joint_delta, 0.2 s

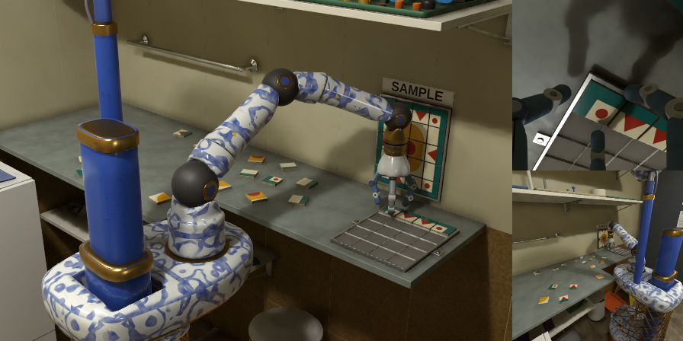R joints -6 53 -45 73 35 68 45, 593 -192 32, -2 -4 -100, 9 -100 4, 66, tips 0 -41 147, 36 21 146, -36 21 147. Torso joints 512. Base. Camera -816 -1154 838, 63 67 -39, 73 -68 1

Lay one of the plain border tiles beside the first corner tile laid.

R487480501507486507479501t500499500i500500500m499501500
